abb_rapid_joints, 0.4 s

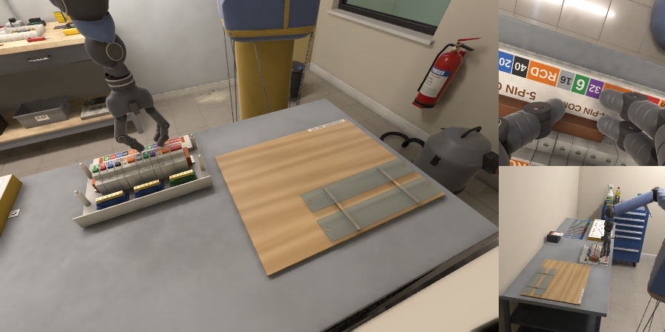R joints 106 61 -123 114 -69 -2 18, 646 -430 916, 1 0 -100, -55 84 0, 34, tips 0 -29 177, 15 27 178, -15 28 178. Torso joints 764. Base. Camera 1186 -134 1337, -70 1 -71, 5 100 -3
MoveAbsJ [105.5,61.1,-123.1,114.2,-69.2,-1.7,17.6], vmax, fine, tool0;
g_MoveTo 34.4;
Set_thumb [0.0,-29.2,176.6];
Set_index [15.2,27.3,177.8];
Set_middle [-15.2,27.9,177.8];
Set_torso [764.1];
Set_base [0.0,0.0,0.0];

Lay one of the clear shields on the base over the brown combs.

MoveAbsJ [107.5,61.2,-123.1,115.0,-70.5,-0.4,18.1], vmax, fine, tool0;
g_MoveTo 56.2;
Set_thumb [0.0,-42.2,176.6];
Set_index [15.2,41.3,177.8];
Set_middle [-15.2,41.0,177.8];
Set_torso [765.1];
